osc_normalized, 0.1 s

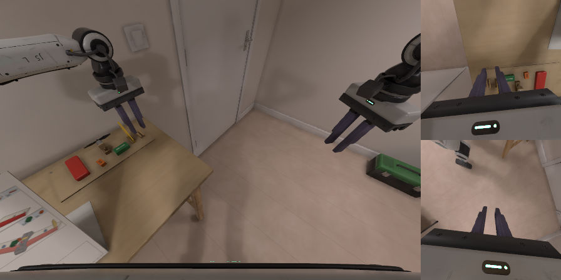R 422 -379 175, 0 0 -100, 98 18 0, 24. L 525 269 148, -1 -1 -100, -79 61 0, 26. Base. Head 0 49. Camera 148 0 505, 66 0 -75, 0 -100 0

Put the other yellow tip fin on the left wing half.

[0.000, 0.000, 0.000, 0.000, 0.000, 0.000, 0.63, 0.072, 0.128, -0.037, 0.008, -0.007, -0.026, 0.60, 0.000, 0.000, 0.000, 0.000, 0.000]
